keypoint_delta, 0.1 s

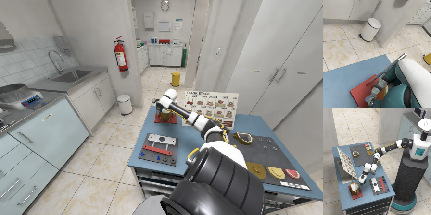R -22 546 645, -8 100 -4, -44 0 90, 0, tips 15 36 124, 16 56 125, 6 45 63, -10 43 56, -22 42 51. Base. Head -51 38. Camera 1558, 0 62 79, 100 0 0

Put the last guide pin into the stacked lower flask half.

R500499500501499501501500501t502511497i502490496m500500500r500500500l500500500 B500500500
